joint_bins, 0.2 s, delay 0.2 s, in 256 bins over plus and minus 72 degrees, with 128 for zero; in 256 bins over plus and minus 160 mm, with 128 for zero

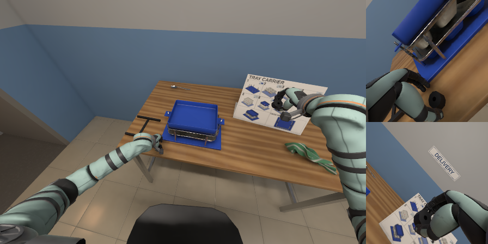R joints 24 49 5 129 58 -98 64, 499 -331 343, 46 -4 -89, 88 -8 46, 23, tips 12 22 104, 17 59 105, 4 57 105. L joints 25 37 -41 103 38 -77 68, 471 173 31, 0 0 -100, -99 12 0, 48, tips 13 -9 104, 17 -69 105, 3 -70 105. Torso joints 300. Base. Head 4 44. Camera 110 5 647, 67 5 -74, 7 -100 -1

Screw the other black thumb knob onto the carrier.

128 128 128 128 128 128 128 27 128 128 128 128 128 128 128 128 128 128 128 128 128 128 129 128 152 128 128 128 128 128 128 128 128 128 128 128 128 128 128 128
